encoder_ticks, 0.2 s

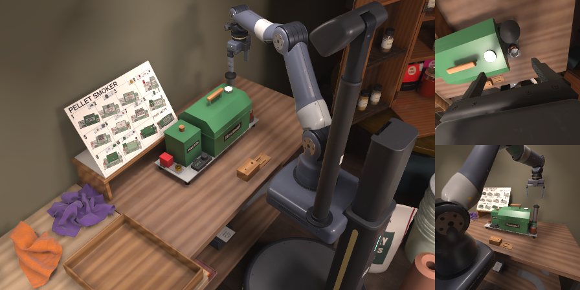R joints 18 45 48 0 87 -24, 607 -173 340, 0 0 -100, 11 -99 0, 101. Torso joints 580. Base. Camera -446 1014 1278, 53 -53 -66, -71 -70 -1
2248,2565,2589,2048,3037,1775,101,580,0,0,2048

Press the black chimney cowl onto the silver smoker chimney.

2248,2559,2600,2047,3032,1775,110,580,0,0,2048
